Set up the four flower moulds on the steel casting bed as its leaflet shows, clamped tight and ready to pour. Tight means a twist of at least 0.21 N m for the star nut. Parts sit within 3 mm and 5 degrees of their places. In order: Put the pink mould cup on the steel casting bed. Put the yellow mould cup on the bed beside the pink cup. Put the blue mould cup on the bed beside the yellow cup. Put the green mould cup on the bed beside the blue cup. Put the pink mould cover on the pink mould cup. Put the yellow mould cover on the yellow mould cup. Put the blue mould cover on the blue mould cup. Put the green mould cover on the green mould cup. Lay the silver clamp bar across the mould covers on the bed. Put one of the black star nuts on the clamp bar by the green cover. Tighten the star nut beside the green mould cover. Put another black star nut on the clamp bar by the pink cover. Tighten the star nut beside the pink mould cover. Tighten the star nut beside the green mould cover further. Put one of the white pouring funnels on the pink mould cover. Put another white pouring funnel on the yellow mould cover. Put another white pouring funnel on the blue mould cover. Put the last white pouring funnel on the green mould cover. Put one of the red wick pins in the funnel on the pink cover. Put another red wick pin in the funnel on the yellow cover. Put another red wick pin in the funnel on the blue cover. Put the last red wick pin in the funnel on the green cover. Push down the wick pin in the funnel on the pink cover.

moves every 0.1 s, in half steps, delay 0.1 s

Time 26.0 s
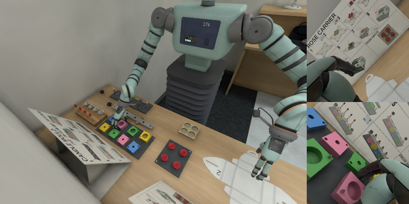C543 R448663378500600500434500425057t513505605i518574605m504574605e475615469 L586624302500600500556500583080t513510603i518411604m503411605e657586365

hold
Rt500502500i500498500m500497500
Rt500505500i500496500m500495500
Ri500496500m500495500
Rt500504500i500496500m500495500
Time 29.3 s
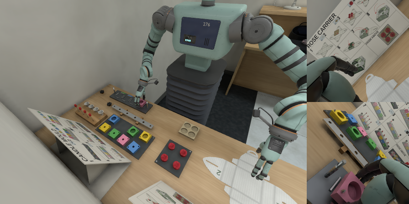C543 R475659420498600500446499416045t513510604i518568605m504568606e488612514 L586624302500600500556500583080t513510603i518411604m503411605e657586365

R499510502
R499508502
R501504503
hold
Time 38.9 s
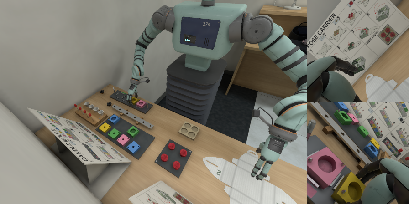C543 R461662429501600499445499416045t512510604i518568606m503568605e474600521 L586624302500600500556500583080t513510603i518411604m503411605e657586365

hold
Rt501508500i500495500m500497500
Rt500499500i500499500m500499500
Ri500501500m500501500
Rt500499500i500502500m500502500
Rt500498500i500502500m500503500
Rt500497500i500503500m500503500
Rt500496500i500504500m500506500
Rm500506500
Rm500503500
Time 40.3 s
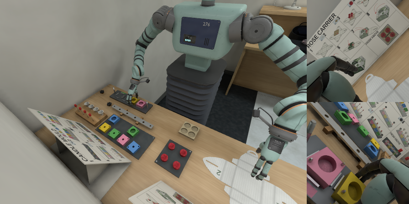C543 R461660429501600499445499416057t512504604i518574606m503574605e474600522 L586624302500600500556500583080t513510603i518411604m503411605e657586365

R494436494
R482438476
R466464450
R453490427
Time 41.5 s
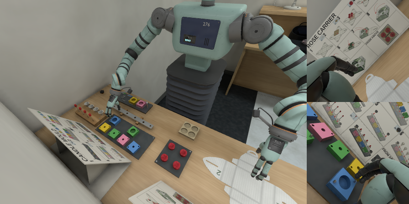C543 R436654390501600500444501417057t512504604i518574606m503574605e458603482 L586624302500600500556500583080t513510603i518411604m503411605e657586365

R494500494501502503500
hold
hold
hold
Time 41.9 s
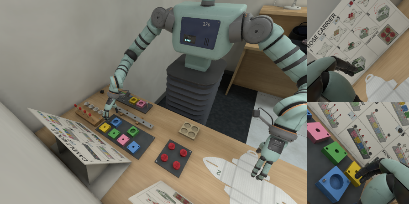C543 R434655388500600500444500417057t512504604i518574606m503574605e459603481 L586624302500600500556500583080t513510603i518411604m503411605e657586365

R504498498
R508498491e498500492
R517496482498502499500e502502482
R522496479498504499500
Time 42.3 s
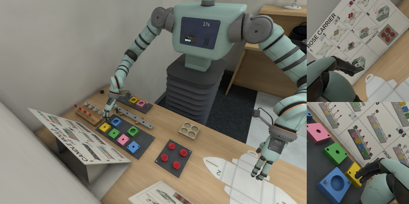C543 R436655387500600500444500417057t512504604i518574606m503574605e459604479 L586624302500600500556500583080t513510603i518411604m503411605e657586365

R520498482500504500500
R513498487
R507496493500502500500
hold
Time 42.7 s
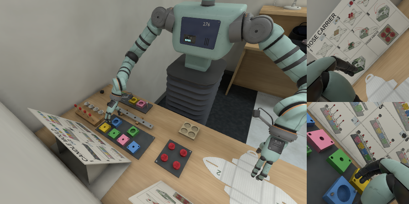C543 R439655383500600500442500419057t512504604i518574606m503574605e461605475 L586624302500600500556500583080t513510603i518411604m503411605e657586365

hold
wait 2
R499498504
hold
hold
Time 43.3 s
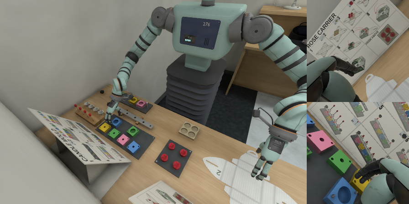C543 R439655383500600500441500419057t512504604i518574606m503574605e461605476 L586624302500600500556500583080t513510603i518411604m503411605e657586365

hold
R499504502
R499514502
R501524503
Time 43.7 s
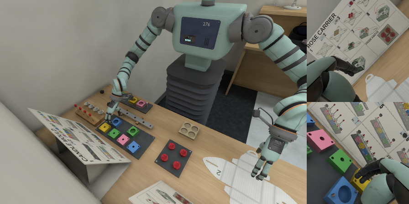C543 R439657383500600500441500419057t512504604i518574606m503574605e461605475 L586624302500600500556500583080t513510603i518411604m503411605e657586365

R502530501
R502526501
R501516503
R501508503
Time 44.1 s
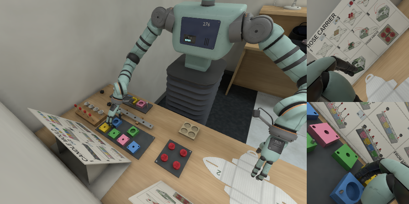C543 R439662383500600500441500419057t512504604i518574606m503573605e463607474 L586624302500600500556500583080t513510603i518411604m503411605e657586365

Rm500501500
hold
Rt500503500i500499500m500497500
Rt500505500i500497500m500495500
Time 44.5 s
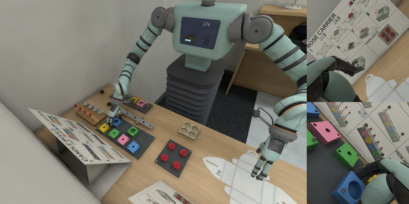C543 R439663383500600500441500419057t512504604i518574606m503573605e463607474 L586624302500600500556500583080t513510603i518411604m503411605e657586365

hold
Rt500505500i500497500m500495500
Rt500504500i500496500
Rt500499500m501500500
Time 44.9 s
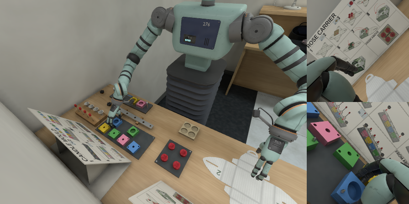C543 R439663383500600500441500419048t512509605i518570606m503569605e463607474 L586624302500600500556500583080t513510603i518411604m503411605e657586365

Rt500501500i500500499m500499500
Rt501514499i500493499m500495499
Rt502527495i499485498m500491498
Rt503535491i499479496m500488497
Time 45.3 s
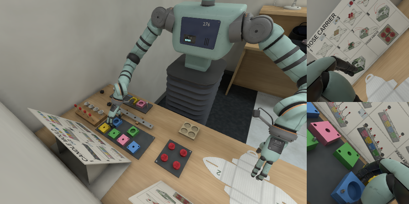C543 R439663383500600500441500419045t513511605i518568605m503568605e463607474 L586624302500600500556500583080t513510603i518411604m503411605e657586365

R499494502t502531492i499481496
R499484502t502528493i500482497m500487497
R501470503t501522495i500485498m500490498
R503450517t501517497i500489499m501492499
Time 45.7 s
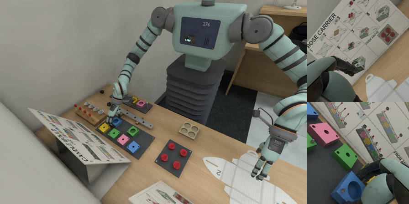C543 R439660383500600500441500419044t513511605i518568605m503568605e462606475 L586624302500600500556500583080t513510603i518411604m503411605e657586365

R505436532t500512498i500492499m501494499
R508448563500498500500t500509499i500495500m500495500
R513468591t500507500i500496500m500496500
R515482607500498500500t500507500i500497500
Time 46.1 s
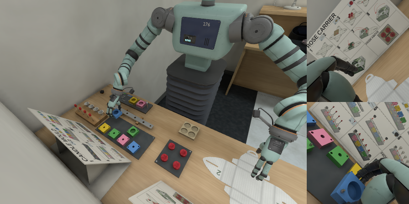C543 R441650395499600500442499419046t513510604i518568605m503568606e460604489 L586624302500600500556500583080t513510603i518411604m503411605e657586365

R516490612501496498500t500511499i500494500m500495499e499466608
R517492611501496498500t500516498i499491499m500493498
R517492611t501520497i499488499m500492498
R515492609501496498500
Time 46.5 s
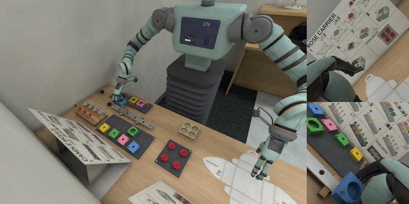C543 R444648419499600500444499417045t512510605i518568605m503567605e461595512 L586624302500600500556500583080t513510603i518411604m503411605e657586365

R516498605
R512520586500498500500t501518497i500490498
R508542559t501517498i500491499m500494499
R505544532t501516498i500492499
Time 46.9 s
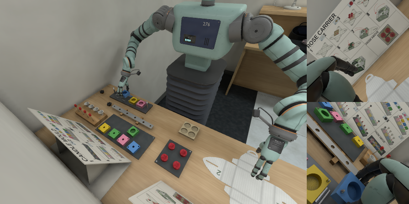C543 R447652437500600499445499416045t512510605i518567605m503568605e467588528 L586624302500600500556500583080t513510603i518411604m503411605e657586365

R502532511t500515498
R501516503
Ri500492499
hold
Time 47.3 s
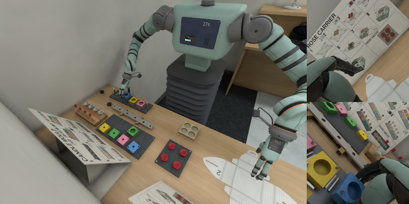C543 R447657439500600500445500416045t512510605i518568605m503568605e469590528 L586624302500600500556500583080t513510603i518411604m503411605e657586365

hold
hold
R500504500500498500500
R498510499500496500500
R498512499
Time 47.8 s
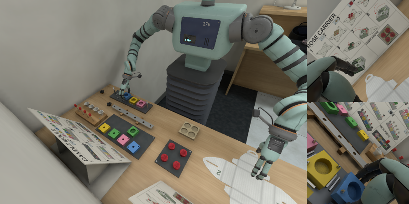C543 R447658438500600500446500416045t512510605i518568605m503568605e469590527 L586624302500600500556500583080t513510603i518411604m503411605e657586365

R500512500
R502510501
R502508501
hold
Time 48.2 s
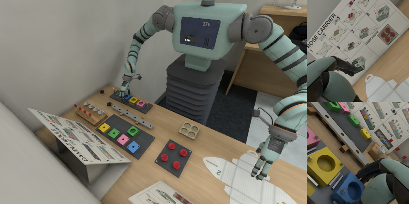C543 R447661438500600500447500415045t512510605i518568605m503568606e470591527 L586624302500600500556500583080t513510603i518411604m503411605e657586365

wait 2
Rt501507500i500496500m500497500
Rt499500500i500499500m500499500
Rt500499500i500501500m500501500
Rt500499500i500502500m500502500
Rt500498500i500502500m500502500
Rt500497500i500503500m500503500
Rt500496500i500504500m500504500
hold
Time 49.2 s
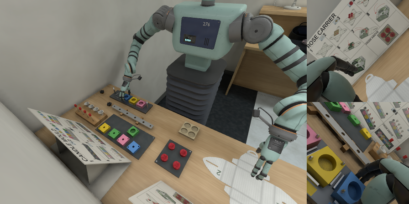C543 R447661438500600500447500415054t512506605i518572605m503572606e470592527 L586624302500600500556500583080t513510603i518411604m503411605e657586365

hold
Rt501500500
R499492502
R500482500
R501464498
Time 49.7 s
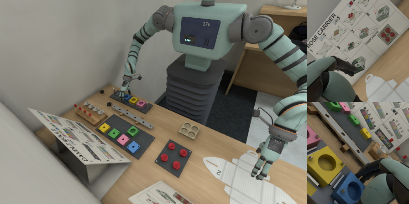C543 R447660438500600500447500415057t513504605i518574605m503574606e469591527 L586624302500600500556500583080t513510603i518411604m503411605e657586365

R502442497
R506438480
R513454453500502500500
R519476429500504500500
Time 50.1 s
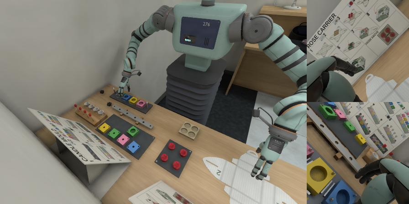C543 R448650435500600500446500416057t513505605i518574605m503574606e466589525 L586624302500600500556500583080t513510603i518411604m503411605e657586365

R525494413500506500500
R526504404500506500500
R527508403500506500500
R528508405498506499500
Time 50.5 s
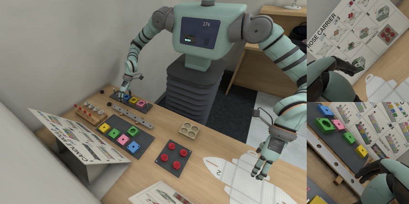C543 R453649415500600500443500418057t513505605i518574605m503574606e467604506 L586624302501600500556500583080t513510603i518411604m503411605e657586365

R528506405498506499500
R527506407499506502500
R525506406499506502500e514526401
R528506405500506500500
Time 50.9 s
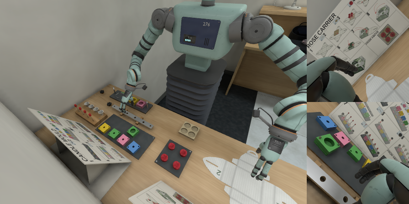C543 R459652394500600500439500421057t513505605i518574605m503574606e470612484 L586624302500600500556500583080t513510603i518411604m503411605e657586365

R528506405500504500500
R526506411499504502500
R522506421497506501500
R517504439
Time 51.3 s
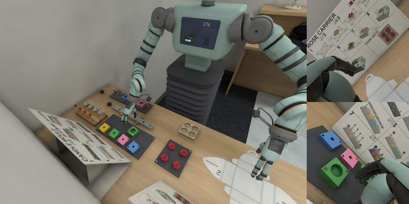C543 R465654373500600501436500423057t513505605i518574605m503574606e475614463 L586624302500600500556500583080t513510603i518411604m503411605e657586365

R511502462
R505500482
R501498496500502500500
R499498502
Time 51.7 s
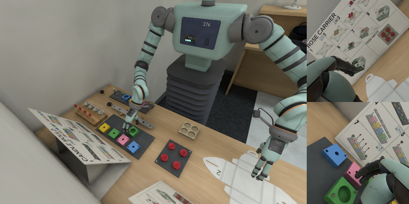C543 R467655365500600500435500424057t513505605i518574605m503574606e477613458 L586624302500600500556500583080t513510603i518411604m503411605e657586365

hold
hold
R501506503
R498514503
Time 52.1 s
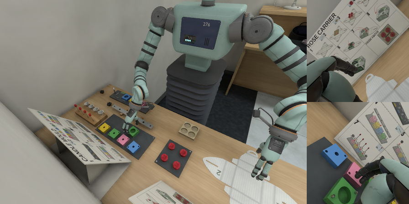C543 R467655365500600501435500424057t513505605i518574605m503574606e477613457 L586624302500600500556500583080t513510603i518411604m503411605e657586365

R498524503
R501530503
R501526503
R501518503
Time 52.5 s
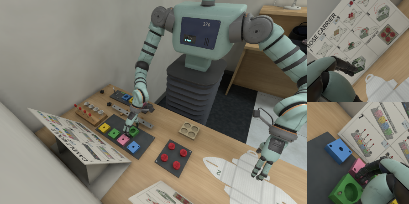C543 R467662365500600501435500424057t513505605i518574605m503574606e478614457 L586624302500600500556500583080t513510603i518411604m503411605e657586365

hold
hold
R498498503
Rt500504500i500496500m500495500
